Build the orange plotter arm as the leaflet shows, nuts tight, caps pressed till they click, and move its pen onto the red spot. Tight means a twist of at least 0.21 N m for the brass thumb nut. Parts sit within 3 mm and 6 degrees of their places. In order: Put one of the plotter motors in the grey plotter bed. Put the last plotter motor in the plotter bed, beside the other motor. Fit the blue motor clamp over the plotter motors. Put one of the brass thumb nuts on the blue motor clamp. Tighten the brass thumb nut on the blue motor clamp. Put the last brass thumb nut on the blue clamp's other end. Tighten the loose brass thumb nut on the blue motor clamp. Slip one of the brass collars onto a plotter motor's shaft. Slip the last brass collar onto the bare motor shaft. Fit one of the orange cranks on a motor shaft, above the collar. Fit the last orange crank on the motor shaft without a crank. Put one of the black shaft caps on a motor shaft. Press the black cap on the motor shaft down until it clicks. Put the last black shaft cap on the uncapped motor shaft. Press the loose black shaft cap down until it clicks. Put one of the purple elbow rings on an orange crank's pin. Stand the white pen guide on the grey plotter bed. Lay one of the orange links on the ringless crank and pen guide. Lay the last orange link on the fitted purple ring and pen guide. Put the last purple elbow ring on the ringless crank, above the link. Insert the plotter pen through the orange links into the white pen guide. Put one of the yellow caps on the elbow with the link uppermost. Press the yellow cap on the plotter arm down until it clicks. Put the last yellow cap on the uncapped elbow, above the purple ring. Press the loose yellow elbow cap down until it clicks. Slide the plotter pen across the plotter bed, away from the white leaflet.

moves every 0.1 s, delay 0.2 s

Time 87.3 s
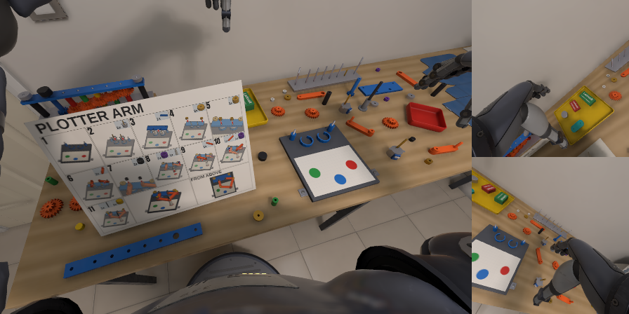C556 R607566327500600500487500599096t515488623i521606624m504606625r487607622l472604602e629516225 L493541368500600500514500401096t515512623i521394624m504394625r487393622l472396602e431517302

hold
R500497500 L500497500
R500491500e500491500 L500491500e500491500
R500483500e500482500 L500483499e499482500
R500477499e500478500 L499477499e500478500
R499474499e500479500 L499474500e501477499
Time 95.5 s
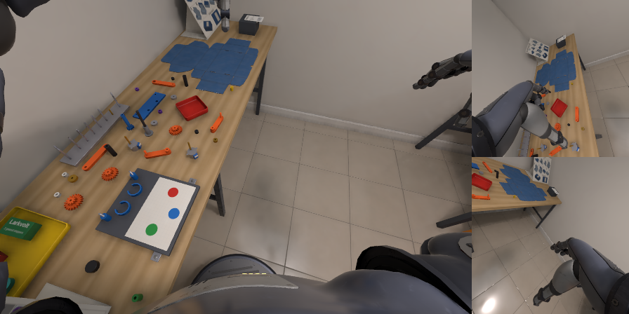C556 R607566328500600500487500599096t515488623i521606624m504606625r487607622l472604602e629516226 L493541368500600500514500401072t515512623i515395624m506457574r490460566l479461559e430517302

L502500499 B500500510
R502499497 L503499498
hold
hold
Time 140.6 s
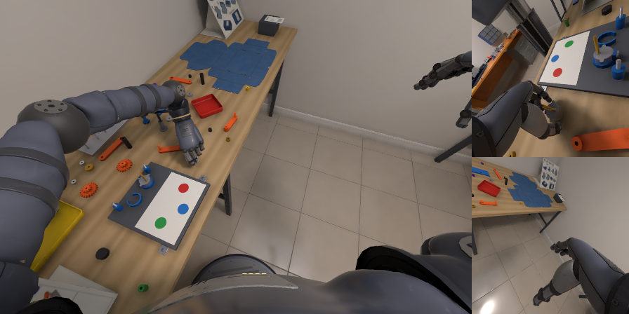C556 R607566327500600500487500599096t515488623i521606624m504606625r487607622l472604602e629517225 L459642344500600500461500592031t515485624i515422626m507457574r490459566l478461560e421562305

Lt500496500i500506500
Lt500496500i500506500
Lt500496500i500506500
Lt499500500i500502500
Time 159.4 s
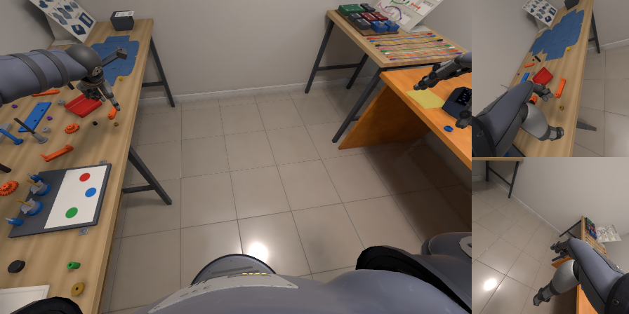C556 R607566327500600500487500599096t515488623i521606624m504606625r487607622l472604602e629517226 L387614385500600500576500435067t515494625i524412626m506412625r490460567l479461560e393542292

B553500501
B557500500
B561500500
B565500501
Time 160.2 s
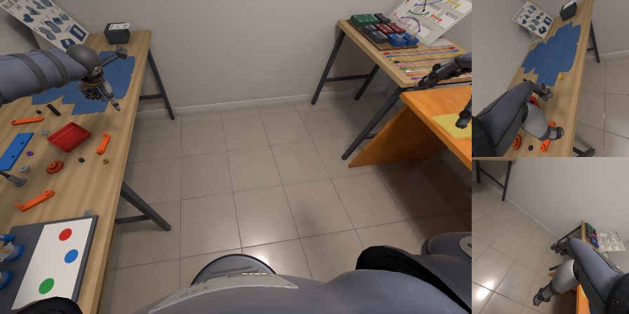C556 R607566327500600500487500599096t515488623i521606624m504606625r487607622l472604602e628517230 L387614385500600500576500435067t515494625i524412626m506412625r490460567l479461560e392542296

B570500501
B569500501
B568500500
B566500500
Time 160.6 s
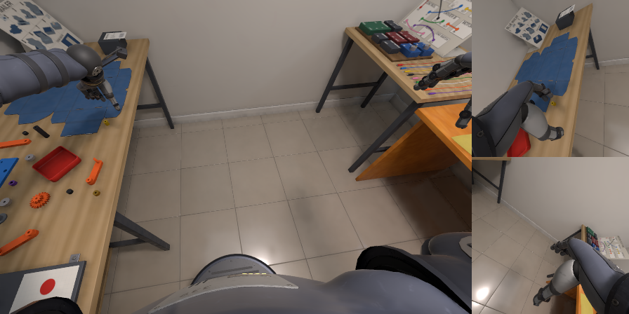C556 R607566327500600500487500599096t515488623i521606624m504606625r487607622l472604602e629517225 L387614385500600500576500435067t515494625i524412626m506412625r490460567l479461560e393542292

B563500501
B560500501
R500499499 B556500500
B551500500
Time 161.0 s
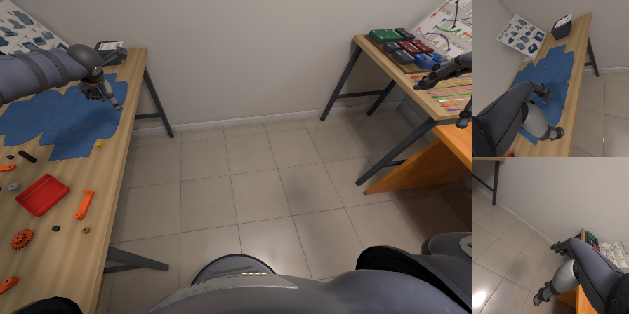C556 R607566327500600500487500599096t515488623i521606624m504606625r487607622l472604602e628517229 L387614385500600500576499435067t515494625i524412626m506412625r490460567l479461560e392542295

B546500501
B540500501
B534500500
B528500500
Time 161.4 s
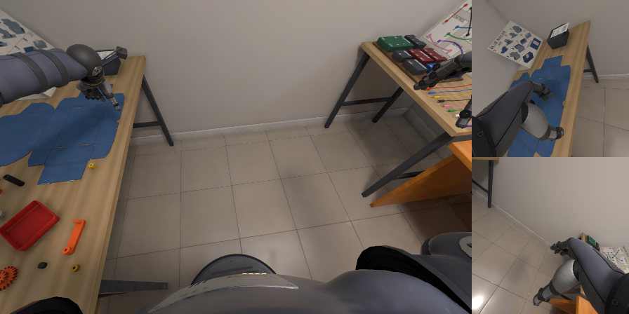C556 R607566327500600500487500599096t515488623i521606624m504606625r487607622l472604602e629517225 L387615385500600499576499435067t515494625i524412626m506412625r490460567l479461560e393542292

B522500500
B515500500
B507500500
B501500503
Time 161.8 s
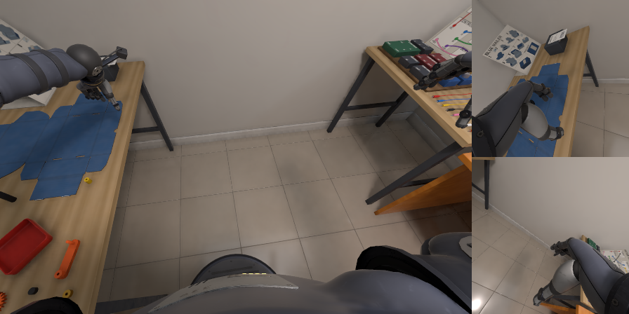C556 R607566327500600500487500599096t515488623i521606624m504606625r487607622l472604602e629517226 L387615385500600499576499435067t515494625i524412626m506412625r490460567l479461560e393542293

B500500510
B500500521
B500500533
R498500502 L498502501 B500500544
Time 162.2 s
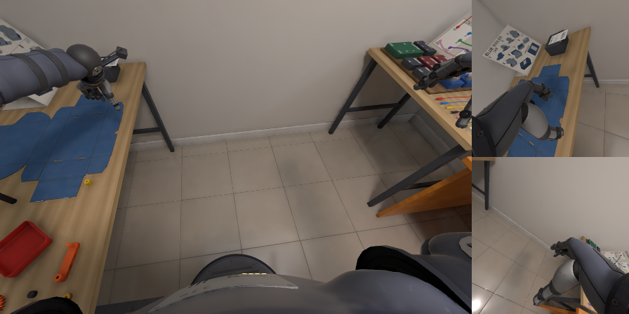C556 R607566327500600500487500599096t515488623i521606624m504606625r487607622l472604602e628517226 L387614385500600500576500435067t515494625i524412626m506412625r490460567l479461560e393542293

R498500501 L498501499 B500500553
L498500498 B500500560
R499499499 B500500566
R499499500 B500500572
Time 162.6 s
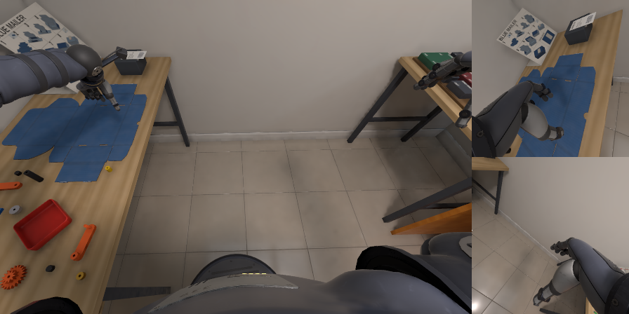C556 R607567327500600500487500599096t515488623i521606624m504606625r487607622l472604602e629517225 L387615385500600499576500435067t515494625i524412626m506412625r490460567l479461560e393542292

R499500501 L499500500 B500500575
B500500576
B500500576
L500499499 B500500575
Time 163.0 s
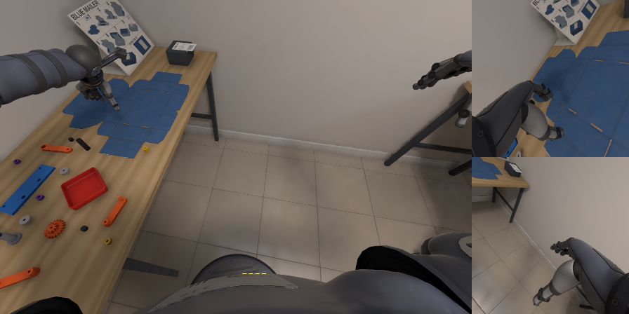C556 R607566328500600500487500599096t515488623i521606624m504606625r487607622l472604602e629517226 L387614385500600500576500435067t515494625i524412626m506412625r490460567l479461560e392542292

B500500571
B500500566
B500500559
R501500499 L501500500 B500500551
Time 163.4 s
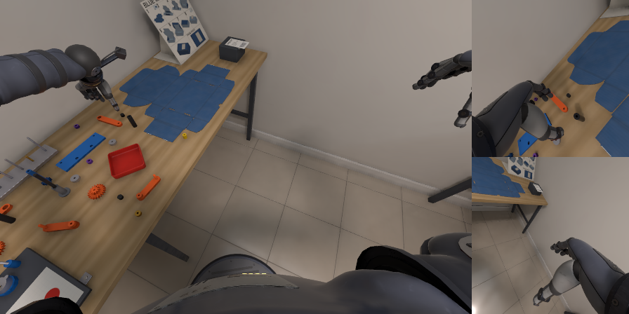C556 R607566328500600500487500599096t515488623i521606624m504606625r487607622l472604602e629517226 L387614385500600500576499435067t515494625i524412626m506412625r490460567l479461560e392542292

B500500541
L502499500 B500500531
R501500499 B500500520
B500500509
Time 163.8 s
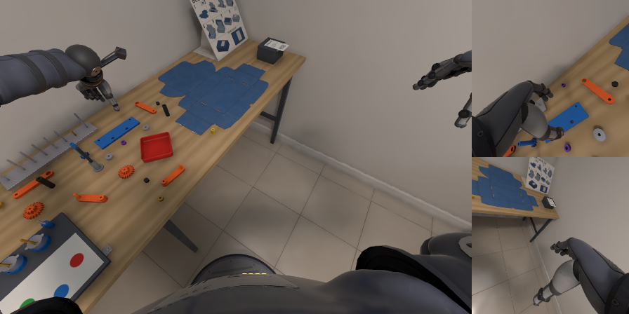C556 R607566328500600500487500599096t515488623i521606624m504606625r487607622l472604602e629517228 L387615385501600500576499435067t515494625i524412626m506412625r490460567l479461560e392542290

R502500499 L502500501
hold
hold
hold
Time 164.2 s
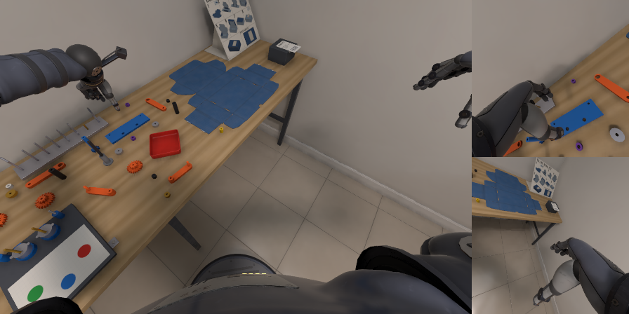C556 R607566327500600500487500599096t515488623i521606624m504606625r487607622l472604602e629517226 L388614385500600500576500435067t515494625i524412626m506412625r490460567l479461560e393542292

hold
L500503500
L501508499
L501520498
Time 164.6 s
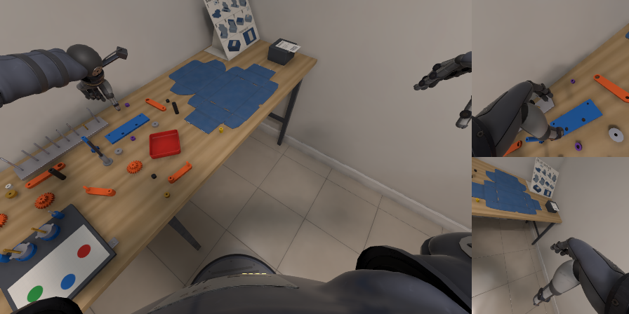C556 R607566327500600500487500599096t515488623i521606624m504606625r487607622l472604602e629517225 L388614385500600500576500435067t515494625i524412626m506412625r490460567l479461560e393542292

L501532498
L501536499
L501533499500501500500
L500522499
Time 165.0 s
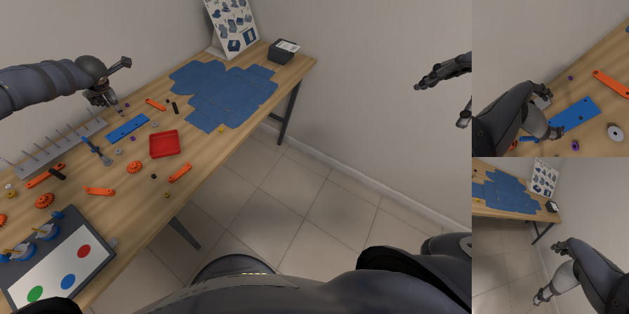C556 R607566327500600500487500599096t515488623i521606624m504606625r487607622l472604602e629517226 L388623384500600499576499435067t515494625i524412626m506412625r490460567l479461560e394547293

L500510499501500500500
L501503500
L500501500
hold
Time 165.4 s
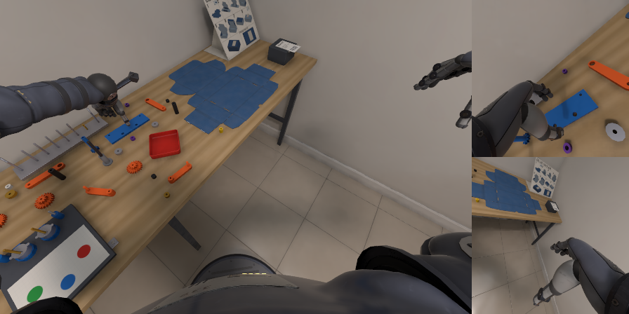C556 R607566327500600500487500599096t515488623i521606624m504606625r487607622l472604602e629517225 L388633384500600500576500435067t515494625i524412626m506412625r490460567l479461560e395552294

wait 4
L500499499
hold
hold
hold
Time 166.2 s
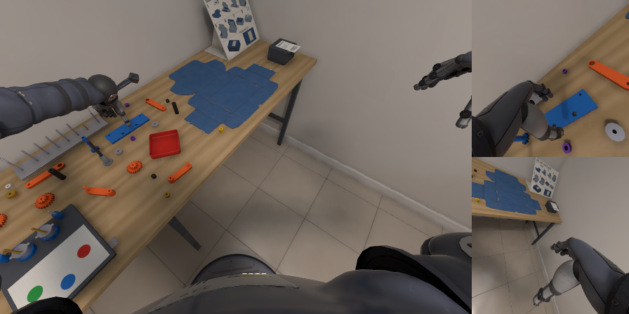C556 R607566327500600500487500599096t515488623i521606624m504606625r487607622l472604602e629517225 L388634384500600500576500435067t515494625i524412626m506412625r490460567l479461560e395552294

L499504501
L499509501
L500516501
L500521500500499501500
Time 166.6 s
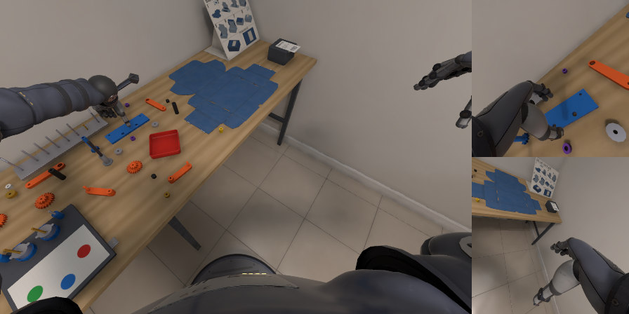C556 R607566327500600500487500599096t515488623i521606624m504606625r487607622l472604602e629517226 L388635384500600500576500435067t515494625i524412626m506412625r490460567l479461560e395553294

L500521500
L500517500500500500500
L500511500
L500506500
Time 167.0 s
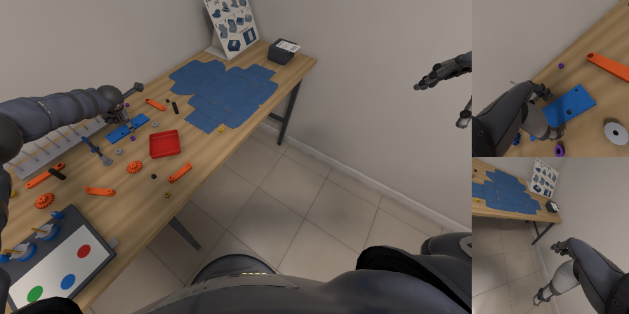C556 R607566327500600500487500599096t515488623i521606624m504606625r487607622l472604602e629517225 L388643384500600500576500435067t515494625i524412626m506412625r490460567l479461560e398558296

L500502500
hold
Lm501499500
hold
Lt500497500i500502500m500504501
L500501500t500496500i500503500
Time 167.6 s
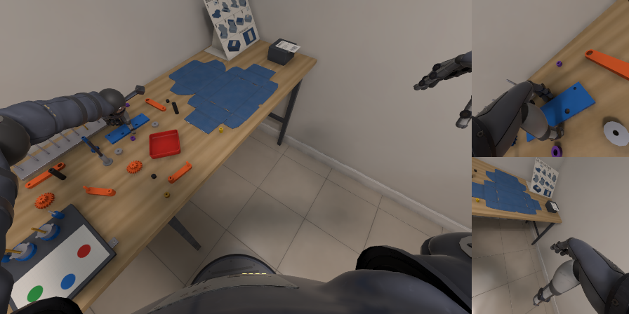C556 R607566327500600500487500599096t515488623i521606624m504606625r487607622l472604602e629517226 L388645385500600500576500435067t515494625i524412626m506412625r490460567l479461560e399560296

L500500500m500505500
Lt500496500i500504500m500505500
Lt500496500m500505500
Li500504500m500505500
Lt500496500i500504500m500505500
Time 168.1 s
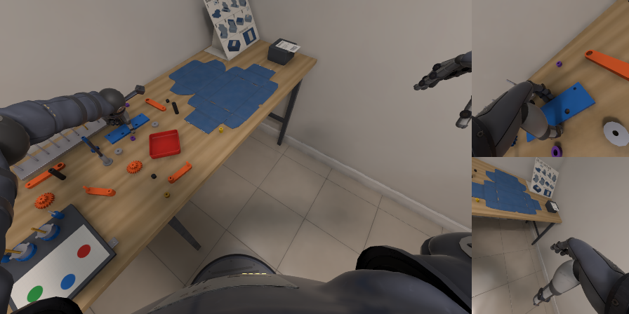C556 R607566327500600500487500599096t515488623i521606624m504606625r487607622l472604602e629517225 L388645384500600500576500435061t515491625i524415626m506416625r490460567l479461560e399560296

Lt500496500i500504500m500501500
Lt500501500i500505500
Lt500497500i500501500m500502500r500500499l500500499
Lt500492499i500503499m500505499r500500497l500500498
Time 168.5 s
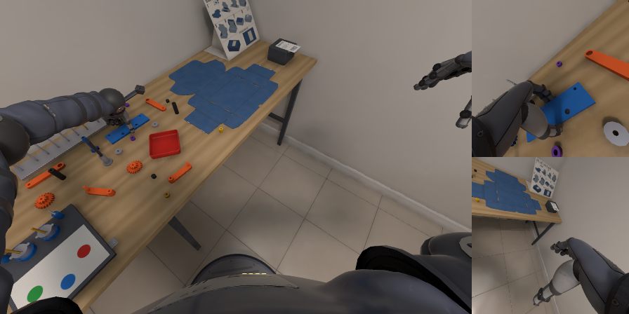C556 R607566327500600500487500599096t515488623i521606624m504606625r487607622l472604602e629517226 L388645384500600500576500435054t515488625i524419626m506419626r490460567l479461560e399560296

L500500500t501488499i500503499m500506499l501500497
L500499500i499504499r500500497
Lt501489499i499506500m500507499r500500497l501499497
L500498500r500500497
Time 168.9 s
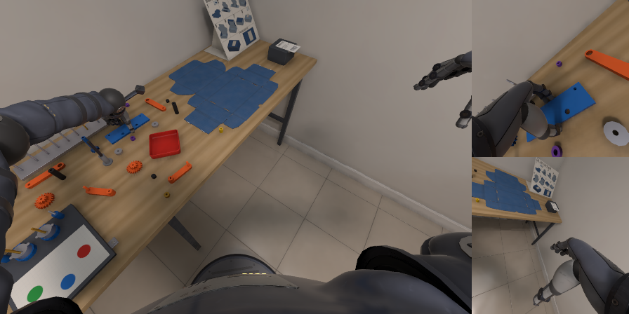C556 R607566327500600500487500599096t515488623i521606624m504606625r487607622l472604602e629517225 L388645384500600500576500435052t515487624i524420625m506420625r490460564l479461558e399560296

Lr500500497l501500498
L500498500t500488499r500500497l500500498
L500497500
L500496500r500499497l500500498
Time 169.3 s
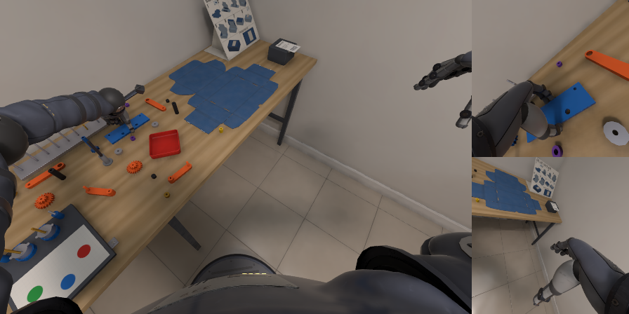C556 R607566327500600500487500599096t515488623i521606624m504606625r487607622l472604602e629517225 L388644384500600500576500435051t515487625i523421626m506421625r490460560l479460555e399560296

L500495500
L500495500i500505499l500499498
L500495499
Lr499499499
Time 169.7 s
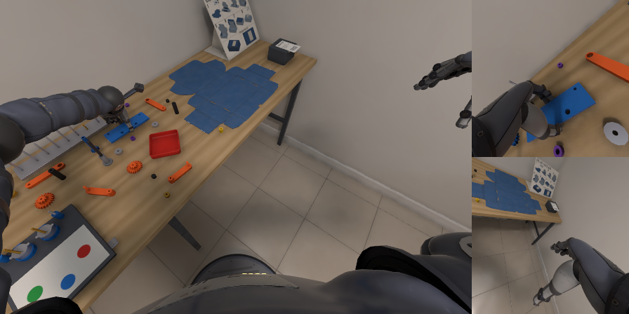C556 R607566327500600500487500599096t515488623i521606624m504606625r487607622l472604602e629517225 L388643384500600500576500435051t515487625i523421626m506421625r490460558l479460553e399559296

L499498500
hold
Lr500498499l500499499
L501499500
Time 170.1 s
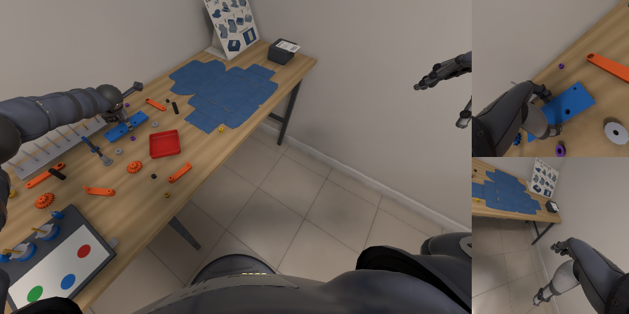C556 R607566327500600500487500599096t515488623i521606624m504606625r487607622l472604602e629517225 L388642384500600500576500435051t515487625i524421625m506421625r490459557l478459552e398558296

L500492500
L500482499
L500467498
L499454496
L497448489
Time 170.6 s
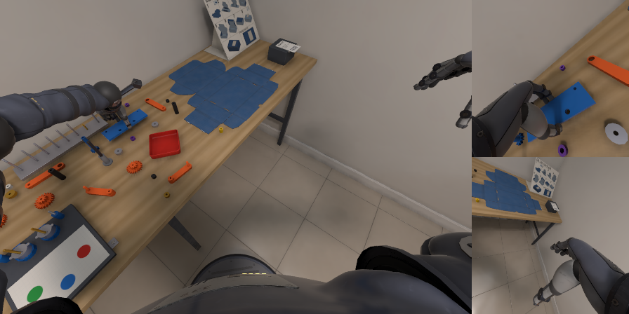C556 R607566327500600500487500599096t515488623i521606624m504606625r487607622l472604602e629517225 L388638384500600500576500435051t515487625i524421625m506421625r490457556l478458551e397555295

L495451479
L491461467499499500500e473471472
L488472457e470475464
L487485450
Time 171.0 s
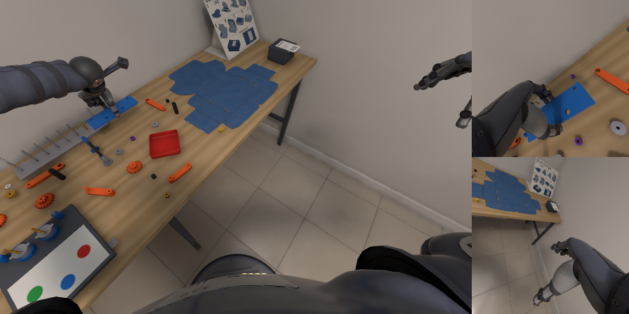C556 R607566327500600500487500599096t515488623i521606624m504606625r487607622l472604602e629517225 L387619381500600500576501435051t515487625i524421625m506421625r490457556l478458551e388542288

L486495445e465502451
L485500442499499499500e467510447
L485501441
L485501441499499500500
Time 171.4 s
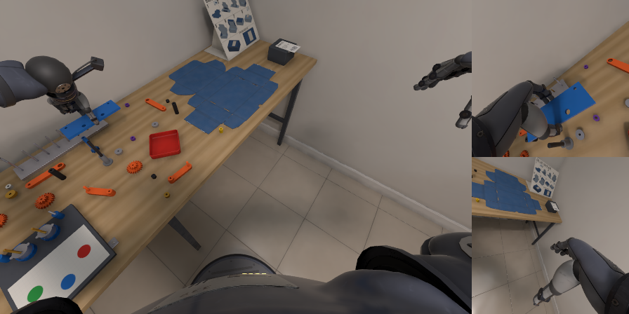C556 R607567327500600500487500599096t515488623i521606624m504606625r487607622l472604602e629517225 L381609358499600500577501436051t515487625i524421625m506421625r490457556l478458551e373536269

L485501442499499500500
L486501442
L485501442499499500500
L484501442
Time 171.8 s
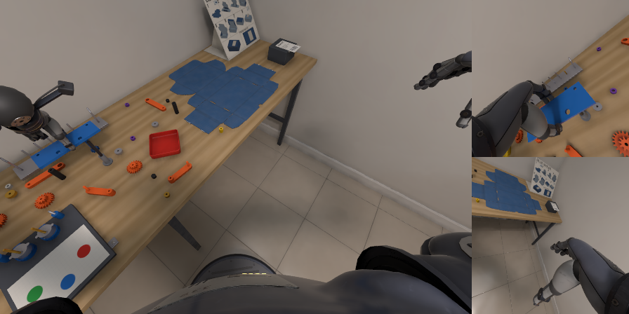C556 R607566327500600500487500599096t515488623i521606624m504606625r487607622l472604602e629517225 L375608332500600500578500437051t515487625i524421625m506421625r490457556l478458551e363541244

L483501442499499500500
L482501443
L482502444500499500500
L484508446
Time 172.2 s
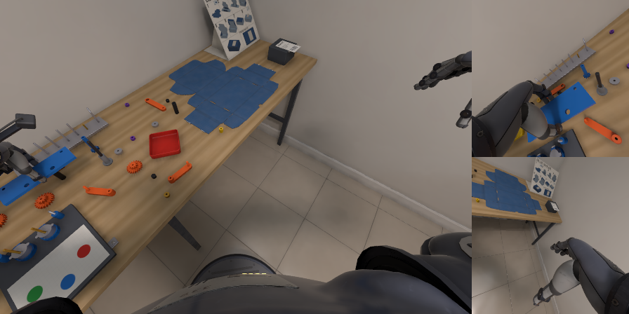C556 R607566327500600500487500599096t515488623i521606624m504606625r487607622l472604602e629517225 L369608310500600500579500438051t515487625i524421625m506421625r490457556l478458551e362553214

L487514450499499500500
L492519459e526512458
L497522470e522510469
L500517483
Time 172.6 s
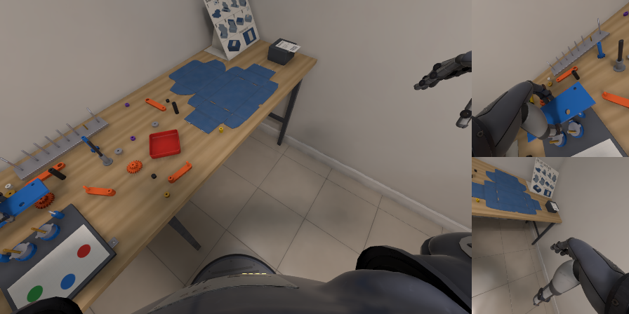C556 R607566327500600500487500599096t515488623i521606624m504606625r487607622l472604602e629517226 L361612283499600500579500439051t515487625i524421625m506421625r490457556l478458551e372562187

L501510493
L500505498
hold
hold
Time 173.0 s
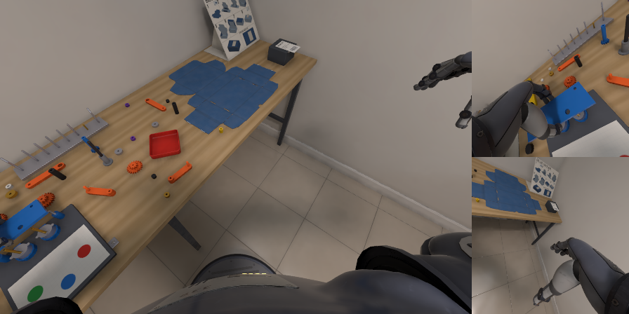C556 R607566327500600500487500599096t515488623i521606624m504606625r487607622l472604602e629517226 L360619274499600500580500439051t515487625i524421625m506421625r490457556l478458551e379565178

hold
hold
L500503501500499499500
L500507502
L499510503499500499500
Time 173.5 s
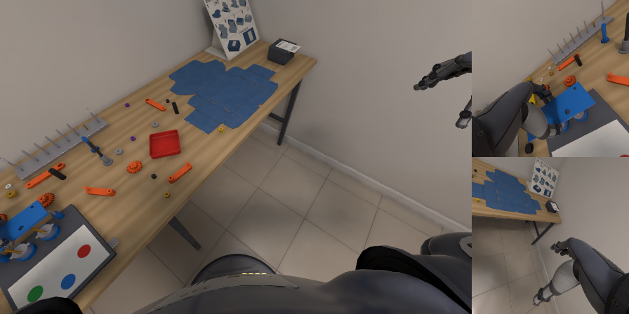C556 R607566327500600500487500599096t515488623i521606624m504606625r487607622l472604602e629517226 L360620274500600499580500440051t515487625i524421625m506421625r490457556l478458551e379565178

L499513503498500499500
L499515501e497502505
L500515500
L500512500
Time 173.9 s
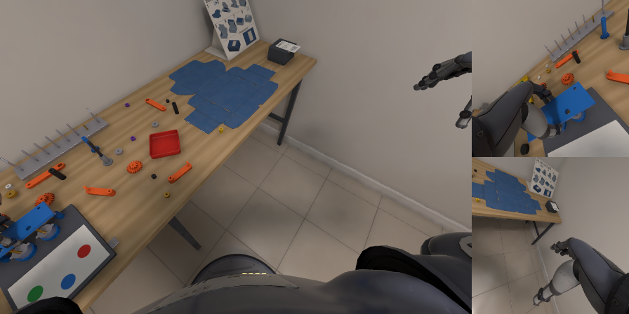C556 R607566327500600500487500599096t515488623i521606624m504606625r487607622l472604602e629517226 L360624275501600498580498440051t515487625i524421625m506421625r490457556l478458551e377564180

L500508500
L500505500
hold
L500501500
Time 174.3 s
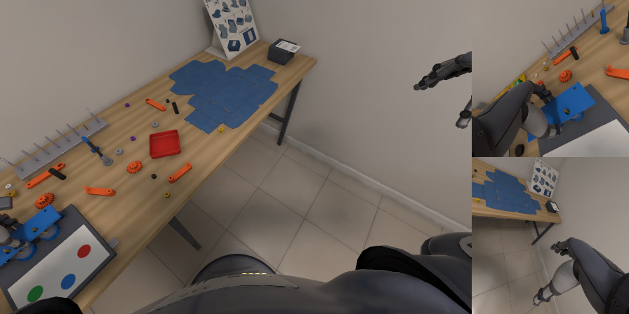C556 R607566327500600500487500599096t515488623i521606624m504606625r487607622l472604602e629517225 L360630275501600497580497440051t515487625i524421625m506421625r490457556l478458551e376565181

hold
L500501499
L501501499500501500500
L501501500
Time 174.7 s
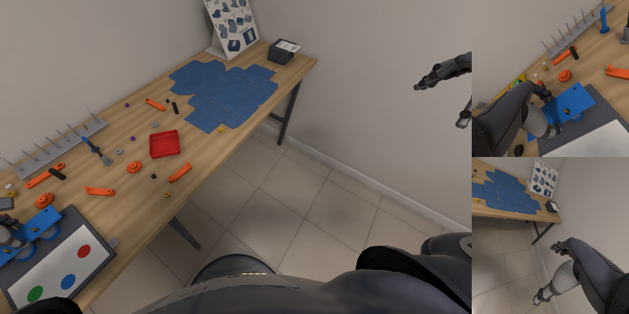C556 R607566327500600500487500599096t515488623i521606624m504606625r487607622l472604602e629517225 L360630275501600498580498440051t515487625i524421625m507421625r490457556l478458551e376565181

L500500501500500500500
L499500501500499500500
Lt502488499
L500500500
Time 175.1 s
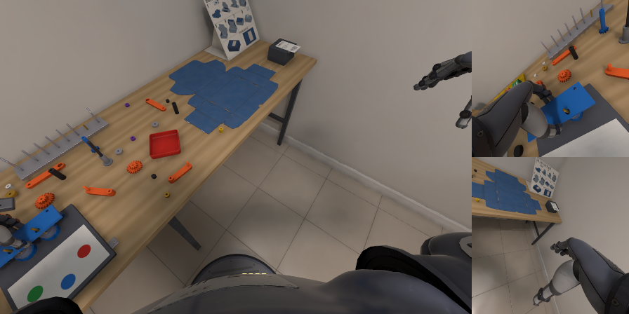C556 R607566327500600500487500599096t515488623i521606624m504606625r487607622l472604602e629517226 L360631275501600498580498440051t515487625i524421625m507421625r490457556l478458551e376565181

L500501499500501500500
L500502499
L500503500
L500502500500499500500
